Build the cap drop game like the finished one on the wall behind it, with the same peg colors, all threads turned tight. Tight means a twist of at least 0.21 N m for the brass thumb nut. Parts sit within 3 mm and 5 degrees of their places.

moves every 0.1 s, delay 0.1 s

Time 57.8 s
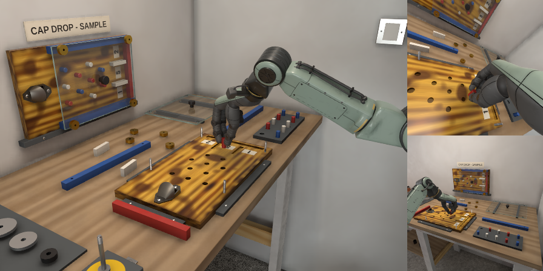C523 R512595467492600502451494587002t519546648i531570650m508565649r486551567e613566416

R500511500
hold
hold
R501501500502500502500
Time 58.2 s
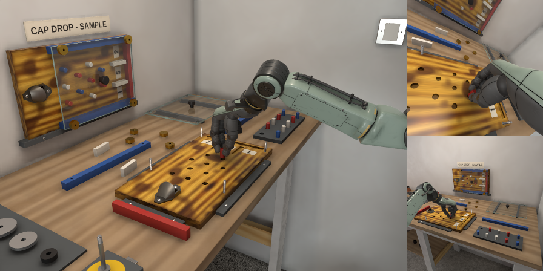C523 R511600466492600502451494587002t519546648i531570650m508565649r486551567e614566416

R502503499504500503500
R502506498503500502500
R501508499
R500506500
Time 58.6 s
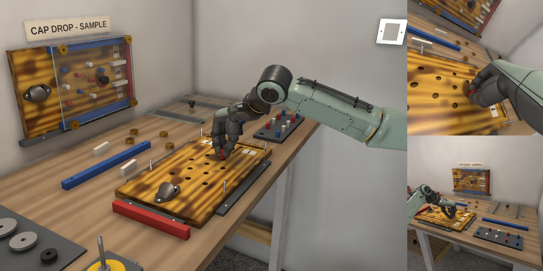C523 R512602466489599506452490587002t519546648i531570650m508565649r486551567e617566415

hold
hold
hold
R500501500t501508497i499494498m500498499
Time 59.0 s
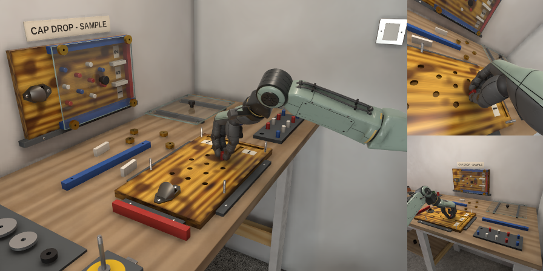C523 R512603466489599506452490587002t519546648i531570650m508565649r486551567e617566415

R500503501t500503499i500498499m500499499
Rt500499500i500501500m500501500
R500501500
Rt500499500i499501500m500501500
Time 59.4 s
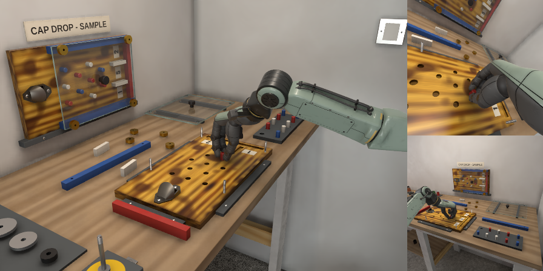C523 R512604466489599506452490587004t519546648i532571650m508566649r486551567e618566415

Rt500499500m500501500
Rt500496500i500503500m500504500
R500496500t500491500i500506499m500510500r500499503
R500485500t500487500i500509499m500513500r500497507
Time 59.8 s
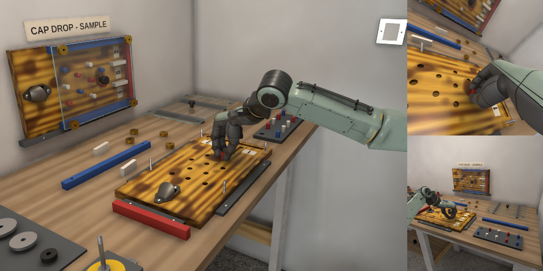C523 R512604466489599506452490587006t519545648i531573650m508567649r486551567e618566415

R504475504t500491500i500505500m500508500r500497508
R513470512500500499500t500497501i500501501m500502501r500498507
R523473522499499498500i500497501r500500505
R531483530499499498500t500502500i500497500m500499500r500500504
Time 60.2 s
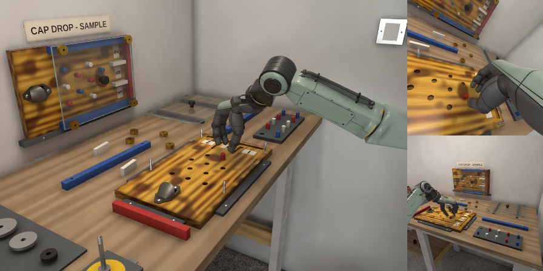C523 R514595468490599506452490587027t519533648i531580650m508578650r486548576e617566415

R536492535499499498500
R538497536499499497500
R539500537499499497500
R538500536499499497500
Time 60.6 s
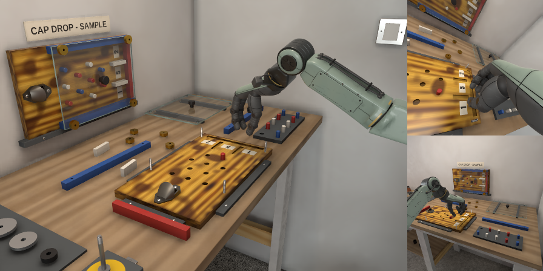C523 R529590483493600503449493586023t519535648i531577650m508577650r486548580e620567414

R538500536499499497500
R538500536499499497500
R537501536500499497500
R534501534500499497500
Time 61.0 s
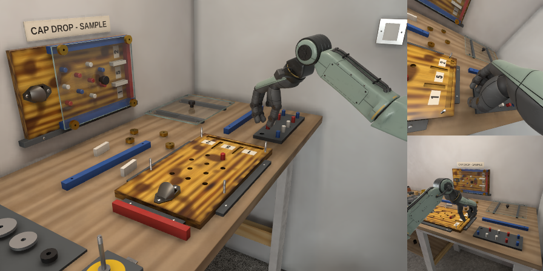C523 R546590499496600501447497585023t519535648i531577650m508577650r486548580e620567415

R529505528500500497500
R520511519500500498500
R511512510
R504506504
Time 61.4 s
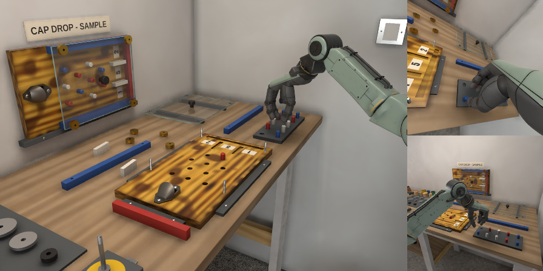C523 R559592511499600500446500584023t519535648i531577650m508577650r486548580e619566418

hold
hold
R497509498
R495518498
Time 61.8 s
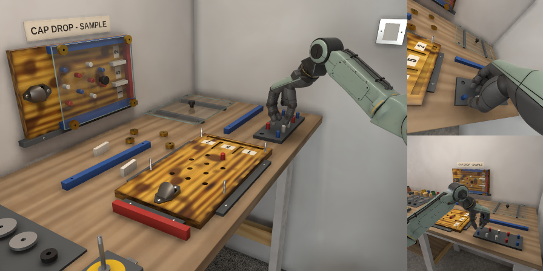C523 R560594512500600500446500584023t519535648i531577650m508577650r486548580e619566418

R496520498
R499518499
R500514500
R500509500i500498500m500499500
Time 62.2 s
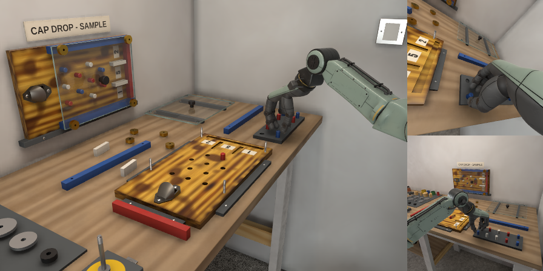C523 R559602511500600500446500584023t519535648i531577650m508577650r486548580e620566416

Rt500504500i500495500m500495500
R500502499
Ri500495500m500495500
R500500500t500503500i500495500m500495500
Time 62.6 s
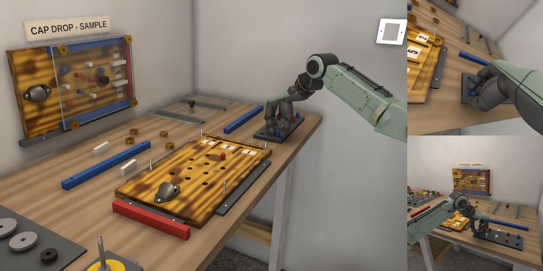C523 R559605511500600500446500584016t519538648i531573650m508574650r486548580e621567415

Rt500503500i500495500m500495500
Rt500504500i500495500m500495500
Rt500504500i500495500m500495500
Rt500499500m500495500
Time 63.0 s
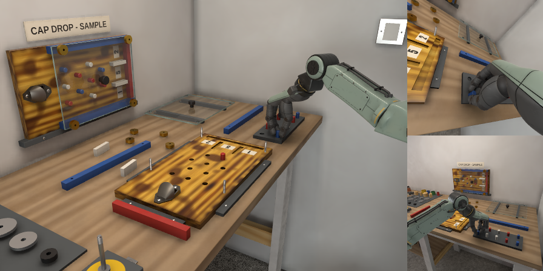C523 R559605511500600500446500584007t519541649i531568650m508568650r486548580e621567415

R500498500t500503499i499498499m500499499
R500489500t501508497i499497498m500498498r500501498
R498478499t501513496i499496498m500498497r500500496
R490470494m500496498
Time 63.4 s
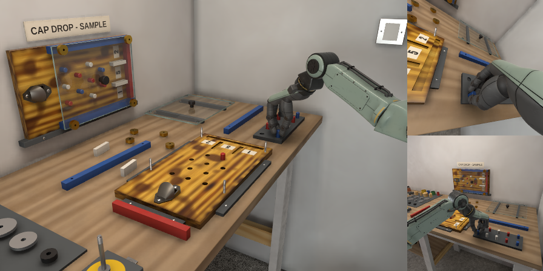C523 R559602511500600500446499584005t519542648i531566650m508566650r486548579e620567416

R481467487r500500496
R470473480499501500500i498495498m499495498r500500497
R460484475r500500497
R456493472499501500500r500501497
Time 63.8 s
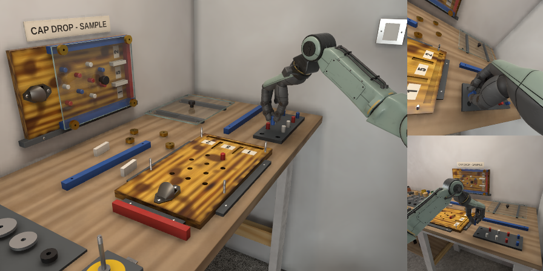C523 R551590506499600500447499585003t519544648i531566650m508567650r486548574e618566419

R456498472
R456500471500501500500r500501497
R455500471
R455500471499501501500r500501497
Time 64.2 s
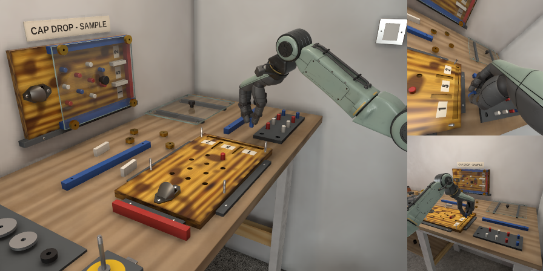C523 R531588493500600500449500586003t519544648i531566650m508566649r486549571e612566421

R455501471499501501500
R456502472499501501500
R457505473499501501500t501509498r500502499
R465514477499501501500
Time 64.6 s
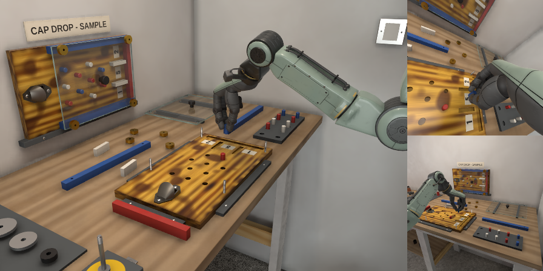C523 R512588481500600500450500587003t519544648i531566650m508566649r486550568e602564423

R476523484
R488525492
R497521498
R501513500
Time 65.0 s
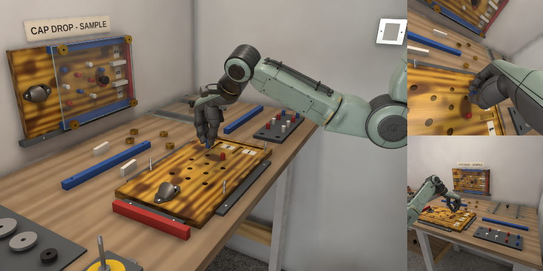C523 R500597473500600499451501587003t519544648i531566650m508566649r486552567e597563422

hold
hold
hold
R500501500
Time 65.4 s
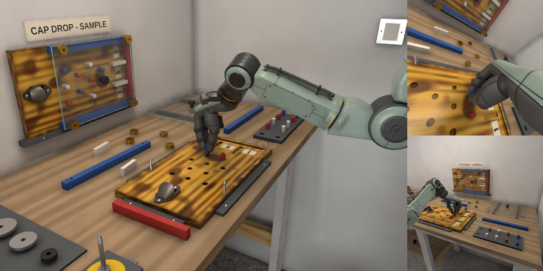C523 R500600473499600499451501587003t519544648i531566650m507566649r486552567e598563422

R500503500500500499500
R500507500
R499508500
R500505500
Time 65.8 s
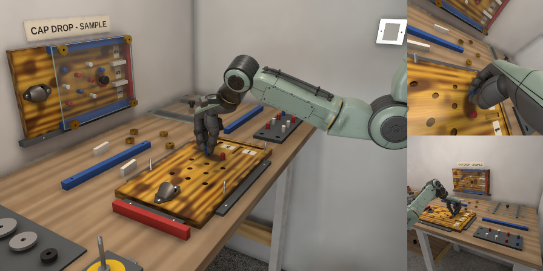C523 R500602473500600499451501587003t519544648i531566650m507566649r486552567e598563422

hold
hold
R500500500
Rt501507498i499496499m500496499
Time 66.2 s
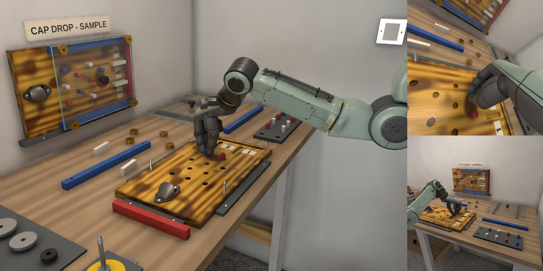C523 R500603473500600499451501587003t519544648i531566650m507566649r486552567e598563422

R500502500t500502499i500499499m500499499
R500504500t500499500i500501500m500501500
hold
Rt500499500i500501500m500501500
